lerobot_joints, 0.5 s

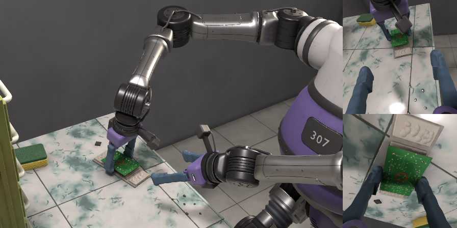R joints 88 39 -101 80 -100 83 -64, 582 -307 28, 6 -20 -98, 96 28 0, 59. L joints 99 11 -120 88 -34 3 -47, 533 -134 104, 24 -84 -50, -96 -27 0, 100. Torso joints 134. Camera 1035 513 803, -50 -66 -55, -82 57 5
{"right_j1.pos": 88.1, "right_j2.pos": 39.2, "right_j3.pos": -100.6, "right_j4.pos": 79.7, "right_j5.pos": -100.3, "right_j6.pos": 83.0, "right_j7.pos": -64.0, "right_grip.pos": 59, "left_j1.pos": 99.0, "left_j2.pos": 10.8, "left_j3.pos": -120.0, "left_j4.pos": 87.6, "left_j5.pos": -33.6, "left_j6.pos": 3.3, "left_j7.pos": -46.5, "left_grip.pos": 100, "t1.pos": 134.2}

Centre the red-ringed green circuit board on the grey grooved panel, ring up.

{"right_j1.pos": 87.7, "right_j2.pos": 39.3, "right_j3.pos": -100.7, "right_j4.pos": 79.8, "right_j5.pos": -100.6, "right_j6.pos": 82.6, "right_j7.pos": -64.2, "right_grip.pos": 80, "left_j1.pos": 99.0, "left_j2.pos": 10.8, "left_j3.pos": -120.0, "left_j4.pos": 87.6, "left_j5.pos": -33.6, "left_j6.pos": 3.3, "left_j7.pos": -46.6, "left_grip.pos": 100, "t1.pos": 134.2}
